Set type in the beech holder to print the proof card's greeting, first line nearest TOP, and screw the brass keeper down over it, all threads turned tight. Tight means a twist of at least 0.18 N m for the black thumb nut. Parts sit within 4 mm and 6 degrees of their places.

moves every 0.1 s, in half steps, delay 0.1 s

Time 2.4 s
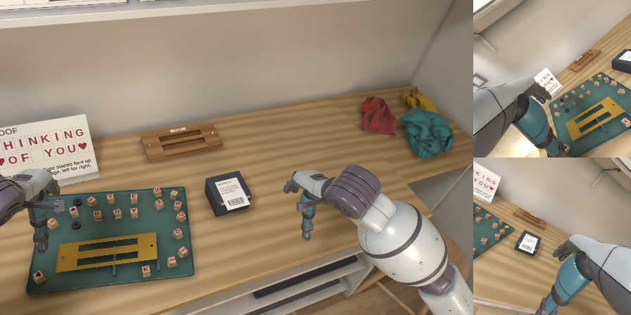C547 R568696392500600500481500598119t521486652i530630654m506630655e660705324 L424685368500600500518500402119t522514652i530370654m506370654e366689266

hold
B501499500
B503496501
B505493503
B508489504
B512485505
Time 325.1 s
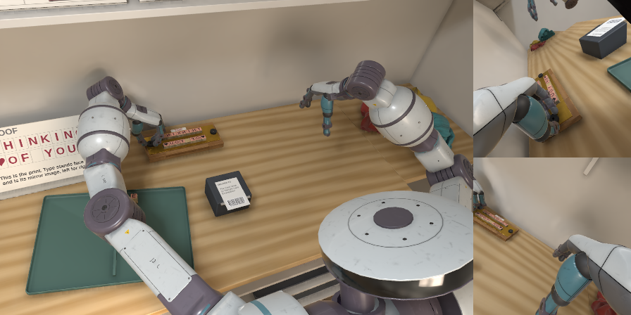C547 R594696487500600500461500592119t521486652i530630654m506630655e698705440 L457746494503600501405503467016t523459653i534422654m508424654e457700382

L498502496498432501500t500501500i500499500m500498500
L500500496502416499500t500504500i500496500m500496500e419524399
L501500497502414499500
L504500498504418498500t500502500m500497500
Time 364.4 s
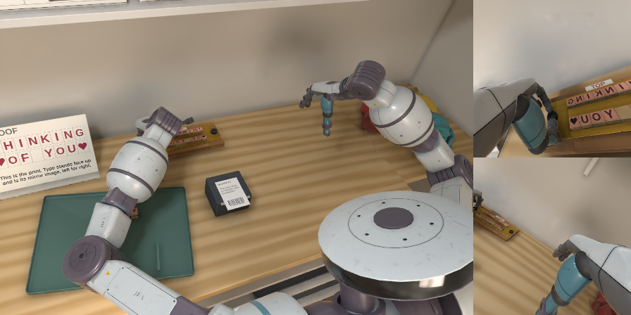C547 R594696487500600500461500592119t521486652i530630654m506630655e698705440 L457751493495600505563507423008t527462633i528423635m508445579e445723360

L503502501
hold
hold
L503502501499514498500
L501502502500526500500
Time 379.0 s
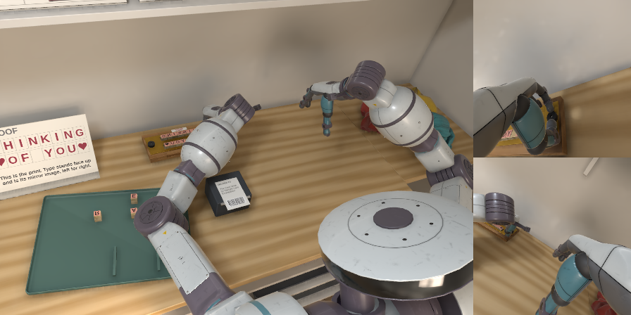C547 R594696487500600500461500592119t521486652i530630654m506630655e698705440 L513751517495600505564507424007t524462633i531424635m509445580e480724393

hold
L503502501500502500500
hold
L504502500500502500500
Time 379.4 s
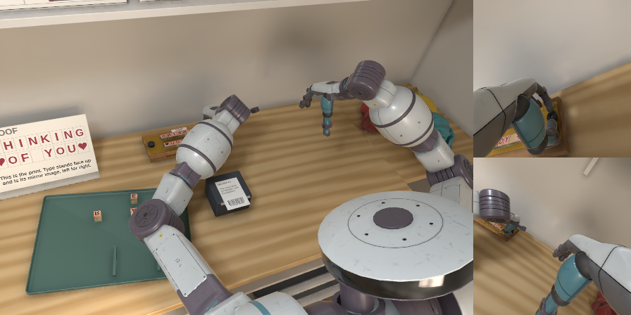C547 R594696487500600500461500592119t521486652i530630654m506630655e698705440 L513751517496600506558507419008t524462633i531424635m509444579e478725392

hold
L503502501500504500500
L503502501500512500500
L500502500500524500500
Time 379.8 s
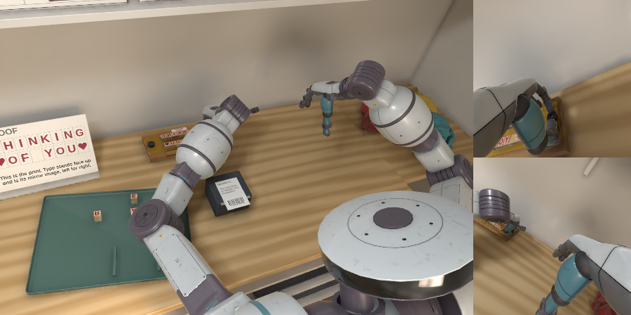C547 R594696487500600500461500592119t521486652i530630654m506630655e698705440 L513751517496600506557507418008t525462633i531424635m509444579e477725392

L500502500500540500500t505481491e468498480
L501502502500550500500
L501502502500548500500
L503504501499536498500
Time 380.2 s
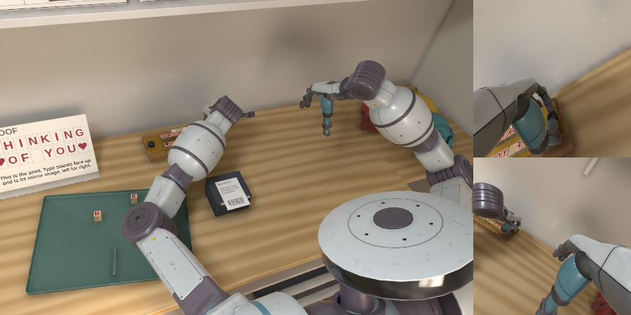C547 R594696487500600500461500592119t521486652i530630654m506630655e698705440 L513751517497600506536507407008t527462633i530424636m509444579e472725388

L503504501499520498500
hold
L504504500500504500500
hold
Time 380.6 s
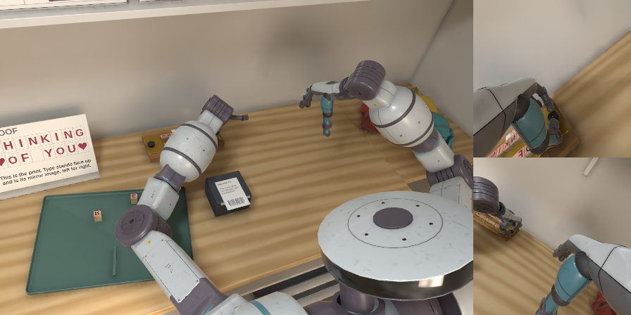C547 R594696487500600500461500592119t521486652i530630654m506630655e698705440 L513751517499600506521506402009t529463633i530424636m509444579e470725386

hold
L504504500500514500500
L503504501500526500500
L501504502500542500500
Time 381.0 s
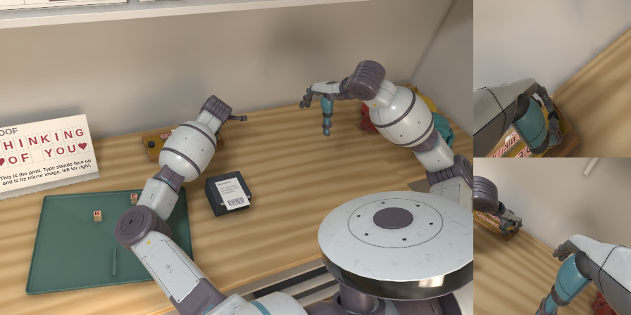C547 R594696487500600500461500592119t521486652i530630654m506630655e698705440 L513751518499600507515507401009t529463633i530424636m509444579e469725386

L501504502500552500500e484490490
L500504500500548500500
L502504499500536500500
L502504499500520500500
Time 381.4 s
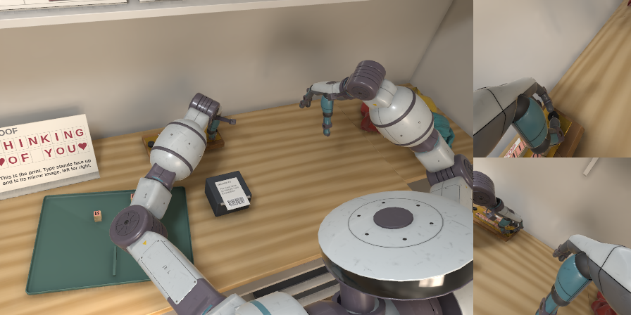C547 R594696487500600500461500592119t521486652i530630654m506630655e698705440 L513751518501600507484507402009t532463634i530423636m509444579e467723385

hold
hold
L501504497499502498500t497486493i499516491
Lt499495498i499505498
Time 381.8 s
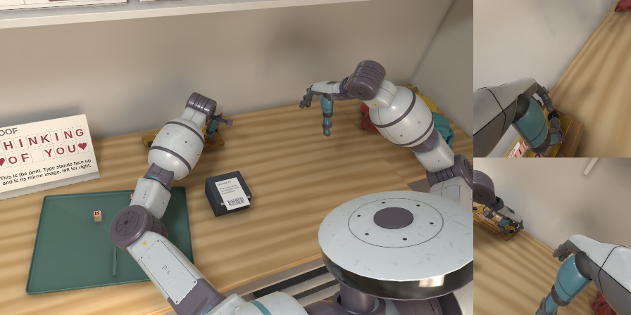C547 R594696487500600500461500592119t521486652i530630654m506630655e698705440 L513751518502600507479507402008t532462633i530423636m509444579e467723385

Lt501500500i501500500
Lt502501500i502500500
L497504499t501502500i501499500
Lt500502500i501499500
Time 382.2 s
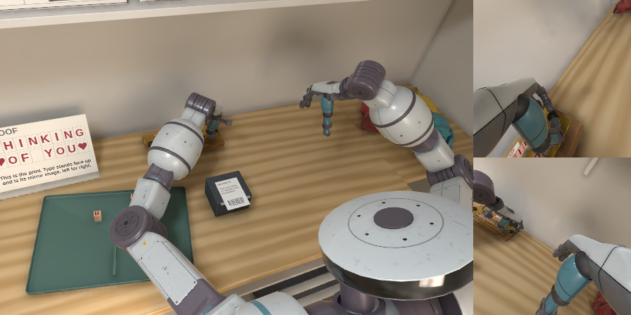C547 R594696487500600500461500592119t521486652i530630654m506630655e698705440 L513751518502600507478507403010t532463633i529422636m509444579e467723384

Lt500504500i501497500
Lt498507501i500492500m500501504
Lt495506501i499491499m500502508
Lt493505500i497495499m500502509
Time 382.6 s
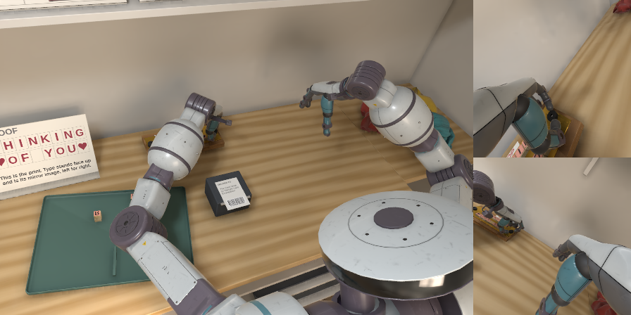C547 R594696487500600500461500592119t521486652i530630654m506630655e698705440 L513751518502600506478507403017t531468633i530416636m509445581e467723384

L500502500500496500500t492503500i497499500m500500509
L503500501500478500500t493502500i497502500
L503498501501454502500t495501500m500499504
L506498499501432502500i499501500m500500502
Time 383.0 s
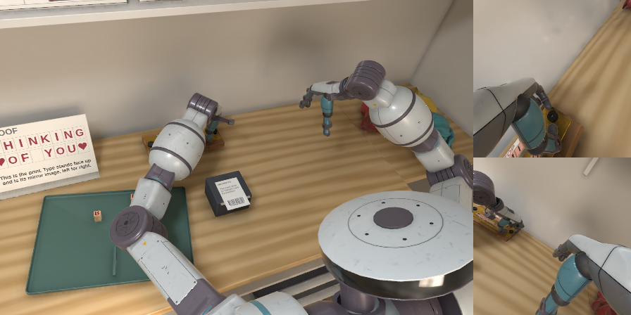C547 R594696487500600500461500592119t521486652i530630654m506630655e698705440 L513751518502600506489506401021t522471633i526414635m509446591e467723385

L507498501500418500500i499500500e532500524
L507498501500406500500t502499500
L504498500499394503500t503498500
L504498498500398504500e582488558
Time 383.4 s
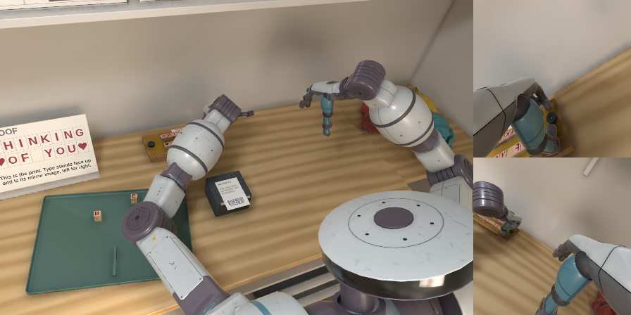C547 R594696487500600500461500592119t521486652i530630654m506630655e698705440 L514751518499600506547506412020t522471633i525414635m509446593e473724389

L504496498500418504500
L501498497500448504500
L502504499497476504500
Lt500497500i500504500
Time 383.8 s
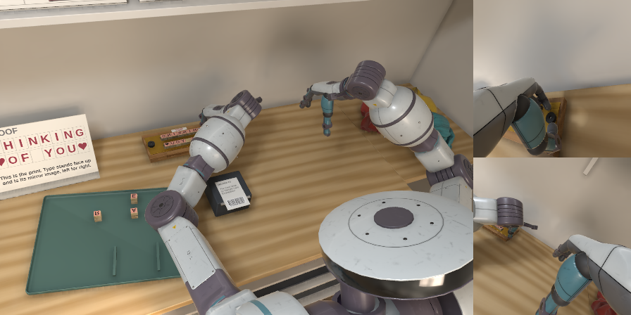C547 R594696487500600500461500592119t521486652i530630654m506630655e698705440 L514751517496600505584506446019t524470633i525414635m509446593e487723398

L500502500t501494500i501507500
L500502500501500502500t500491500i501510500
Lt500490500i501505500
Lt500495500i501505500
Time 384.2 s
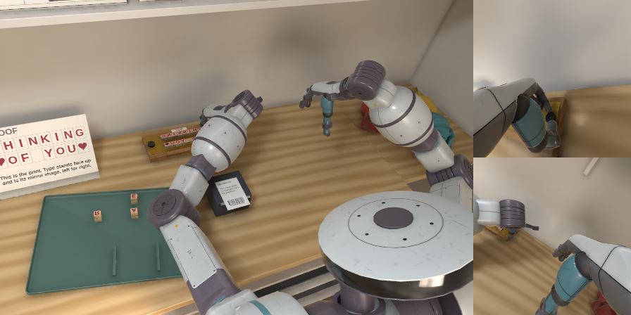C547 R594696487500600500461500592119t521486652i530630654m506630655e698705440 L514752517495600504584507447009t524464633i526422636m509446593e488722399

Lt501499498i501507497m500500499
Lt502492494i503514492m500501496
L498502501t502485491i504519489
Li503516491m500500496
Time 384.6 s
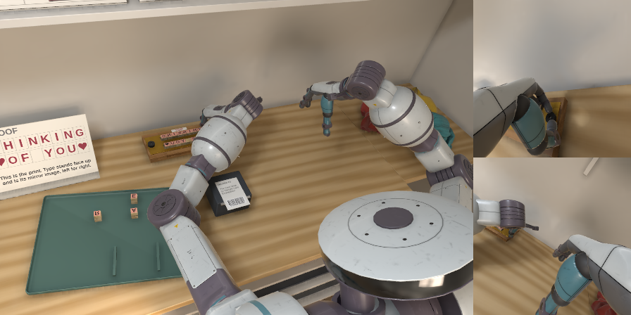C547 R594696487500600500461500592119t521486652i530630654m506630655e698705440 L514752517495600504584507447008t525464633i527424634m509446590e488722399

Lt501481492i502519491m500500496
Lm500500496
Lt502481491m500500496
Lm500500496
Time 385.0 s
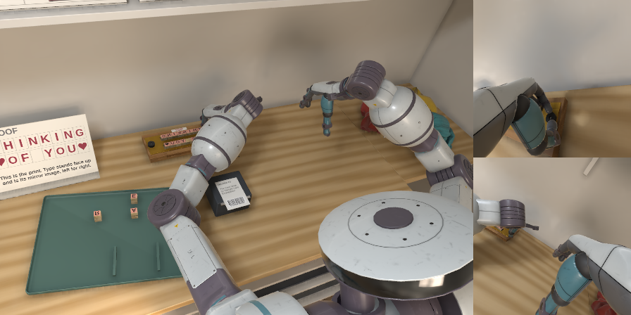C547 R594696487500600500461500592119t521486652i530630654m506630655e698705440 L514751517495600504584507447008t524464633i526425635m509446585e488722399

L500502500500506500500
L500502500500516500500m500500496
L500502500500530500500
L499502503500544500500
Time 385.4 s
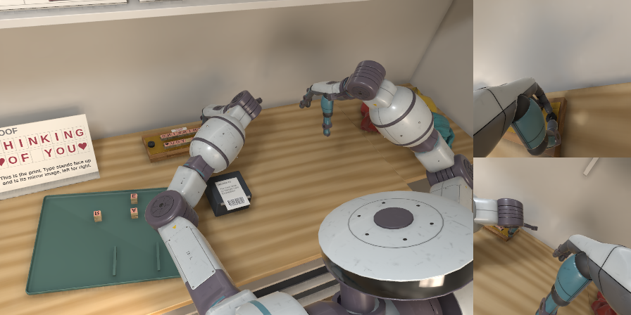C547 R594696487500600500461500592119t521486652i530630654m506630655e698705440 L514751517495600504581507441008t526464633i527425635m509446581e487723398

L499502503500546500500m500498499e455502471
L500504500500538500500
L501504502500526500500
hold
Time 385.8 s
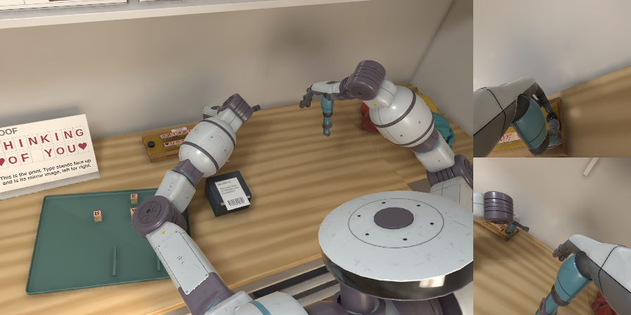C547 R594696487500600500461500592119t521486652i530630654m506630655e698705440 L513751517496600506561507421009t529464634i526424636m509444579e479723393

hold
hold
L500504500500514500500
L500504500500528500500t496480490i504519489
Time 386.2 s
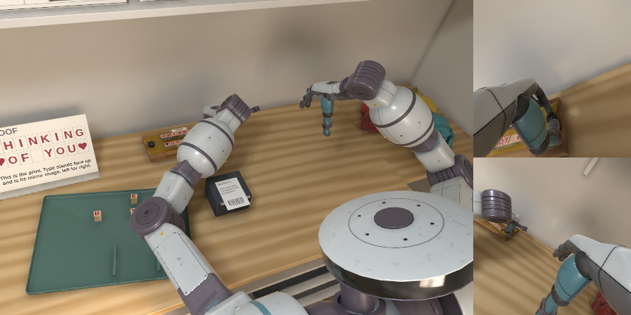C547 R594696487500600500461500592119t521486652i530630654m506630655e698705440 L514751518496600506559507419009t529464634i526424636m509444579e478723393

L498504501500542500500
L498504501499550498500
L498504501499548498500e467498478
L498502501499536498500
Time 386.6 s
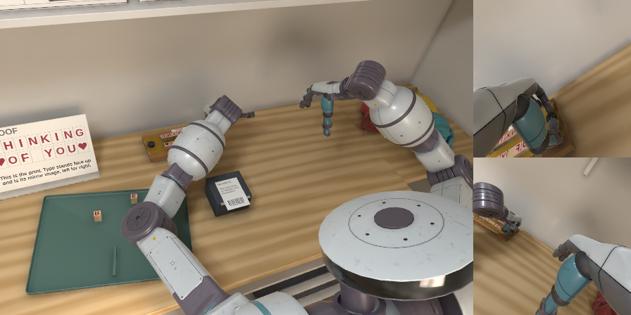C547 R594696487500600500461500592119t521486652i530630654m506630655e698705440 L514751518498600506532507406008t529463633i527425636m509444579e473724389

L498502501502520499500
hold
hold
L498504501500514500500
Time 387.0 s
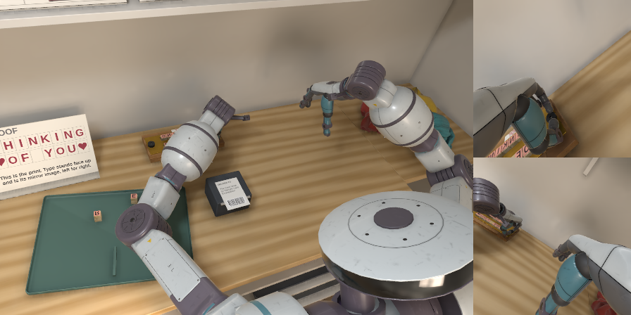C547 R594696487500600500461500592119t521486652i530630654m506630655e698705440 L514751518499600507521507403008t529463633i527425636m509444579e470724387

L498504501500528500500
L498504501500542500500t495482491
L500504500500552500500
L500504500500548500500
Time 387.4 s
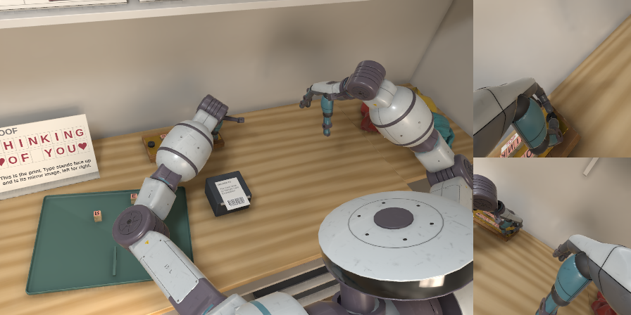C547 R594696487500600500461500592119t521486652i530630654m506630655e698705440 L514751518500600507501507400008t529463633i527424636m509444579e468724385

L500504500500536500500
L500504500500522500500
L500504500
hold
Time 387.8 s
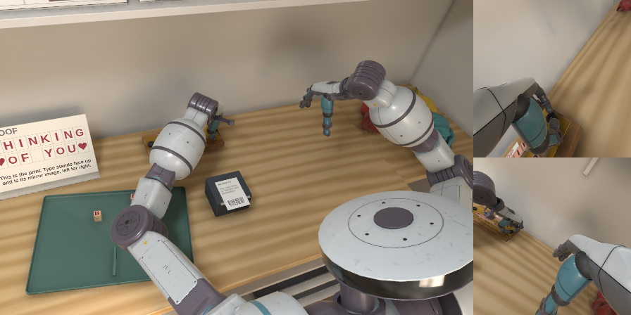C547 R594696487500600500461500592119t521486652i530630654m506630655e698705440 L514751518502600507480507402008t530463633i527424636m509444579e467723385

hold
Lt496490496i501511495
Lt499500500i500501500
Lt500501500i500499500
hold
Lt500502500i500499500
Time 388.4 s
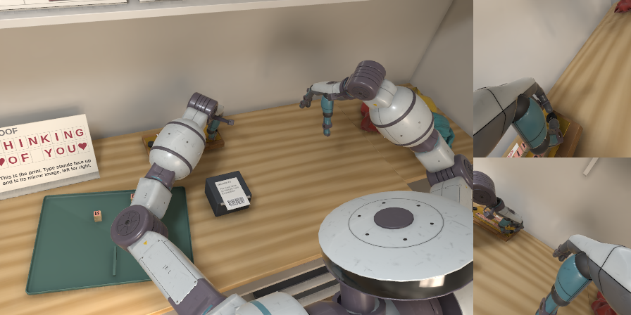C547 R594696487500600500461500592119t521486652i530630654m506630655e698705440 L514751518502600507479507402010t530464633i527423636m509444579e467723385

Lt500502500i500499500
Lt500506500i500495500m500500501
Lt498507501i499490500m500501506
Lt496505500i499490499m500502509
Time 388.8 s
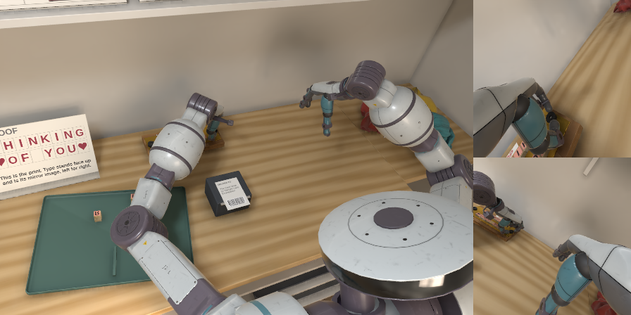C547 R594696487500600500461500592119t521486652i530630654m506630655e698705440 L514752518502600507479507403015t530467633i527420636m509444580e467723385

Lt495504500i499496499m500502509
Lt495502500m500500507
Lt496501500m500499505
Lt497501500i500501500
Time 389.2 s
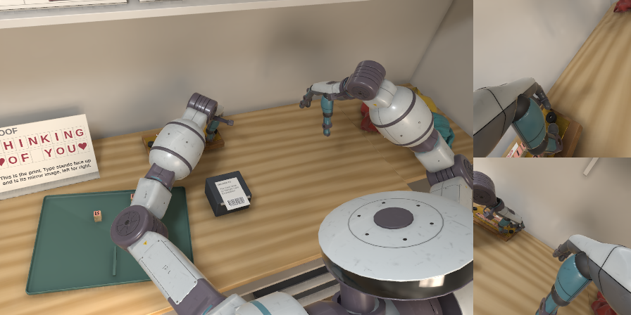C547 R594696487500600500461500592119t521486652i530630654m506630655e698705440 L514752518502600507479507403021t524471633i526413635m509446590e467723385

hold
Lt499500501
hold
Lt500500501
hold
L500500500500488500500t501500500
L500498500500466500500e498496501
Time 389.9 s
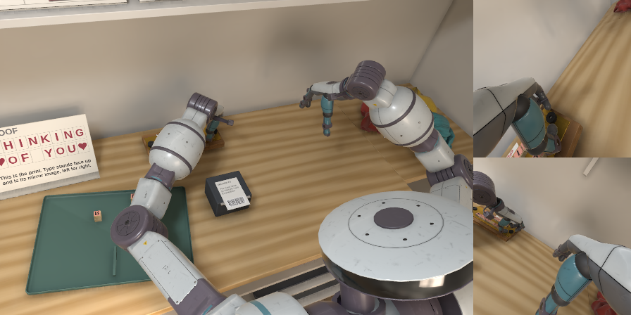C547 R594696487500600500461500592119t521486652i530630654m506630655e698705440 L514751518502600507479507403021t522471633i526414635m509445592e467723385

L502498499500442500500e512508507
L501498497500420500500t501500500
L504500498500404500500t501499500
L502498499501394502500
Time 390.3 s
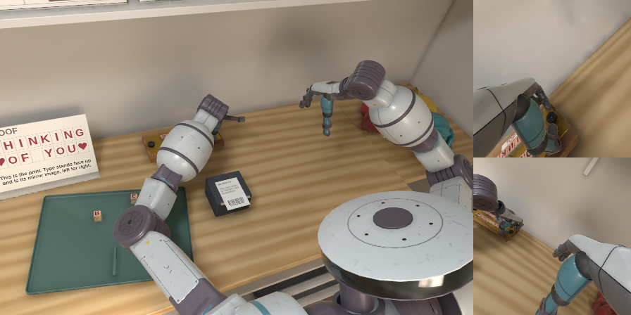C547 R594696487500600500461500592119t521486652i530630654m506630655e698705440 L514751518500600506516506401021t523471633i526414635m509445592e470725386

L505500497500394504500
L504498498500412504500e580486554
L504498498500438504500t500499500
L499500498497468504500
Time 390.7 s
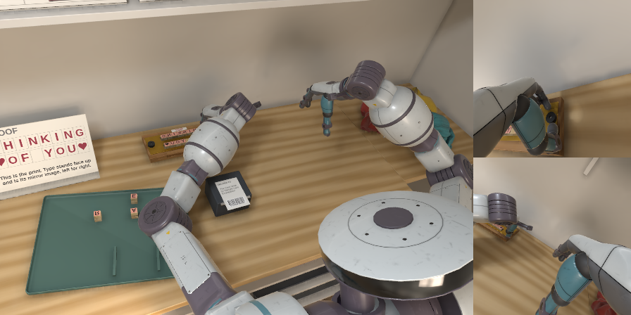C547 R594696487500600500461500592119t521486652i530630654m506630655e698705440 L514751517497600505576506435020t524470633i526414635m509445592e484725396

L502506499t500498500i500502500
L498504501499498503500t500495500i500505501
Lt500492500i501508501
Lt500490500i501510500
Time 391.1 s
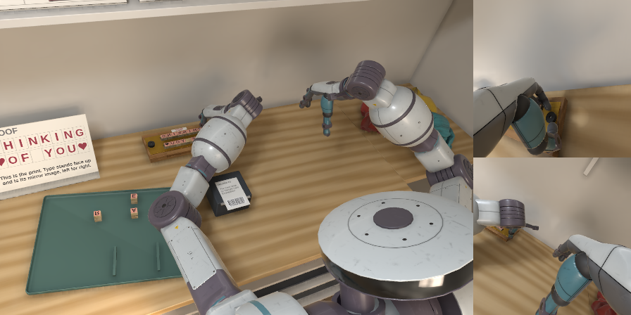C547 R594696487500600500461500592119t521486652i530630654m506630655e698705440 L514752517495600504584506447017t524468633i526416635m509445592e489724399

Lt500492500i501506500
Lt500504499i500501499
Lt501498497i501508496m500500498
Lt502490494i503515492m500501496
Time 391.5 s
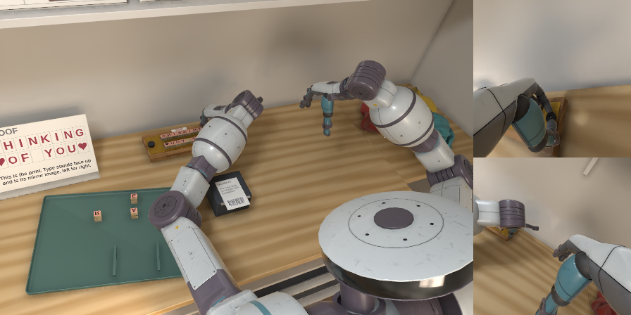C547 R594696487500600500461500592119t521486652i530630654m506630655e698705440 L514751517494600504584507447009t524463634i526422636m509445592e489724399

Lt502483492i503518490
Li503516491m500500496
Lt502481492i504519490m500500496
Lm500500496
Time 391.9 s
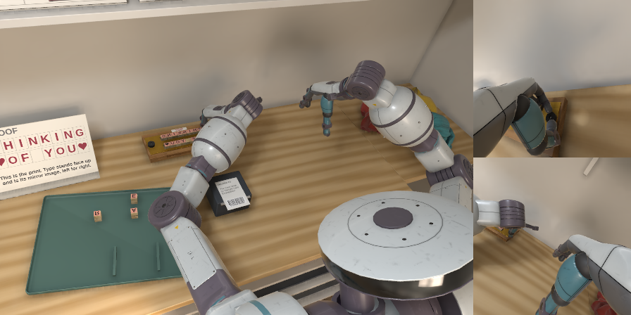C547 R594696487500600500461500592119t521486652i530630654m506630655e698705440 L514752517495600504584507447008t524463632i526424635m509446588e489724399

Lm500500496
L503500501500504500500i500519490m500500496
L501500502500514500500
L501502502500526500500m500500497
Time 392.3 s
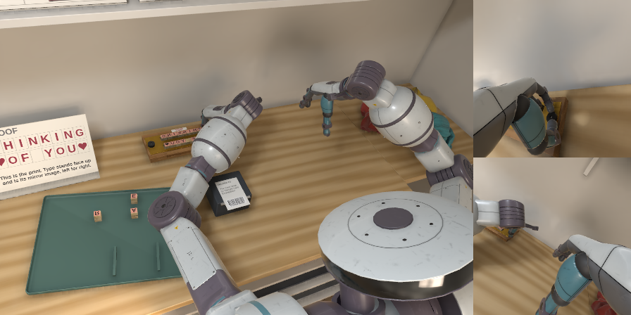C547 R594696487500600500461500592119t521486652i530630654m506630655e698705440 L514752517495600504584507446007t525463633i531425636m509446583e489724399

L497502499500538500500
L497502499500544500500t502482491i502519489m500499498e453502472
L498502501500540500500
L498502501500530500500
